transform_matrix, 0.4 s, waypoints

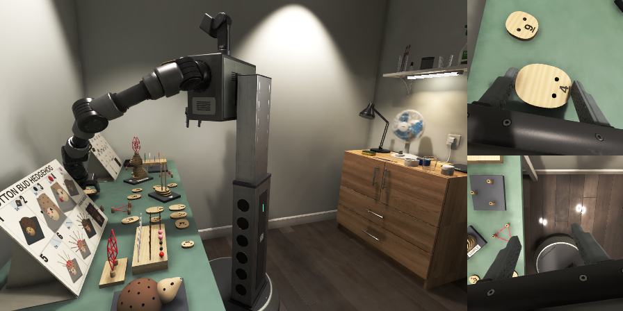R 443 -281 321, 21 -13 -97, -52 -86 0, 72. L 619 359 35, 41 -49 -77, -77 -64 0, 76. Base. Camera -544 1041 480, 45 -87 -22, -89 -46 2
right matrix: 0.828 -0.518 0.215 0.443 -0.500 -0.855 -0.135 -0.281 0.253 0.004 -0.967 0.321; gripper: 0.072
left matrix: 0.493 -0.766 0.414 0.619 -0.590 -0.643 -0.489 0.359 0.640 -0.003 -0.768 0.035; gripper: 0.076
base: 0.000 0.000 0.000

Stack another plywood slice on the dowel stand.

right matrix: 0.828 -0.518 0.215 0.443 -0.500 -0.855 -0.135 -0.281 0.254 0.004 -0.967 0.322
left matrix: 0.248 -0.945 0.212 0.507 -0.723 -0.326 -0.610 0.303 0.645 -0.002 -0.764 0.116; gripper: 0.066
